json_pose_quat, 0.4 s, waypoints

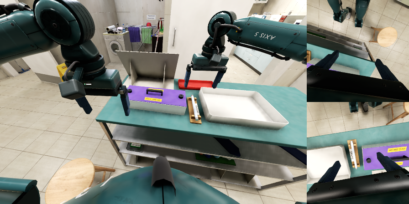R 504 -172 227, 0 0 -100, 0 100 0, 110. L 315 157 243, 0 0 -100, 0 100 0, 110. Base. Camera 112 5 466, 74 5 -67, 6 -100 0
{"right": {"position": [0.504, -0.172, 0.227], "rotation": [0.000, 0.000, 1.000, 0.000], "gripper": 0.110}, "left": {"position": [0.315, 0.157, 0.243], "rotation": [0.001, -0.001, 1.000, -0.001], "gripper": 0.110}, "base": [0.000, 0.000, 0.000]}

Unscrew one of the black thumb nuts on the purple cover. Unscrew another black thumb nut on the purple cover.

{"right": {"position": [0.504, -0.172, 0.226]}, "left": {"position": [0.316, 0.157, 0.242], "rotation": [0.000, -0.001, 1.000, 0.000]}, "base": [0.040, -0.061, 0.153]}
